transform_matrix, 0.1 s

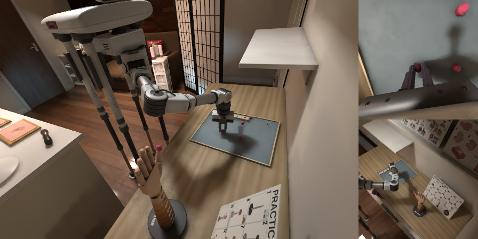R 679 150 32, 1 0 -100, 92 38 1, 17. Base. Camera 1012 -512 680, -57 56 -60, 76 63 -14
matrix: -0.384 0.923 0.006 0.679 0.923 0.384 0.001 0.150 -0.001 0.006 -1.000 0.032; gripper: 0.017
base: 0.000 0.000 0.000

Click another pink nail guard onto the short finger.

matrix: -0.384 0.923 0.006 0.681 0.923 0.384 0.001 0.132 -0.002 0.006 -1.000 0.075; gripper: 0.000
